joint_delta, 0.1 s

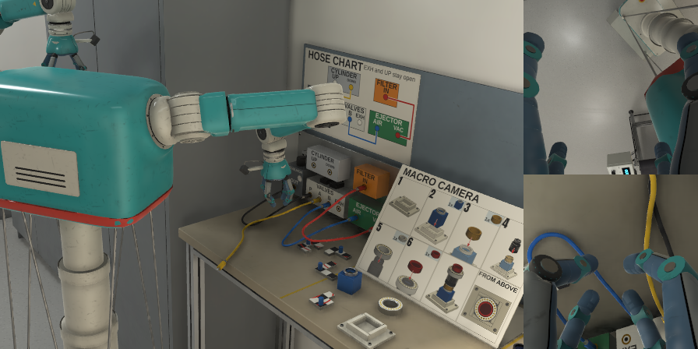R joints 69 78 -91 114 77 -66 72, 403 -386 105, 6 -10 -99, 95 -31 9, 34, tips 0 -23 123, 23 0 123, 0 24 123, -24 0 123. L joints 100 63 -46 133 -50 102 11, 239 179 428, 0 0 -100, 0 -100 0, 126, tips 0 73 123, 73 0 123, 0 -73 123, -73 0 123. Torso joints 555. Camera -1181 -843 835, 88 28 -37, 32 -95 3

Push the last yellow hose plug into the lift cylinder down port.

R479508486573479515655501t500501500i500500500m500500500r500500500 L497500499504497498501500 T503
